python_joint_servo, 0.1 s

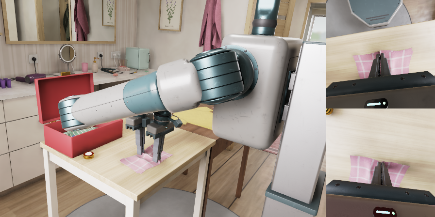R joints 71 18 -92 106 -106 88 88, 487 -7 18, -8 0 -100, 0 -100 0, 2. L joints 68 15 -97 124 61 -94 109, 396 -4 19, 8 0 -100, 1 100 0, 4. Torso joints 721. Base. Camera -161 769 534, 55 -78 -30, -80 -59 7
right.servo_j([1.237, 0.316, -1.606, 1.847, -1.841, 1.530, 1.542])
right.gripper.move(0.002)
left.servo_j([1.184, 0.270, -1.685, 2.170, 1.068, -1.633, 1.902])
left.gripper.move(0.004)
torso.move(0.721)
base.move(0.000, 0.000, 0.000)

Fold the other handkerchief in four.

right.servo_j([1.241, 0.316, -1.604, 1.851, -1.838, 1.534, 1.545])
right.gripper.move(0.000)
left.servo_j([1.188, 0.269, -1.680, 2.173, 1.075, -1.636, 1.904])
left.gripper.move(0.006)
